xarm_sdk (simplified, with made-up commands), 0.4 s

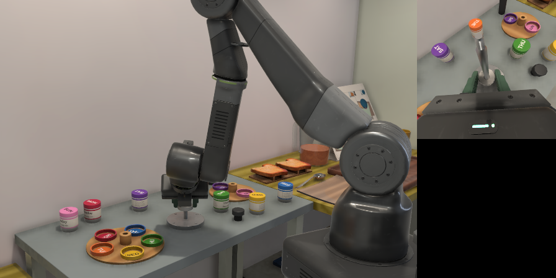R 495 201 850, 65 -29 -70, -40 -92 1, 38. Camera -567 652 1309, 87 -42 -24, -43 -90 1
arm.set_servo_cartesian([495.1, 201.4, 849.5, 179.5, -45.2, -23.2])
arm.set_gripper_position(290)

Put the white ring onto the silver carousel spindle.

arm.set_servo_cartesian([495.4, 201.0, 821.8, 179.7, -45.1, -23.3])
arm.set_gripper_position(244)
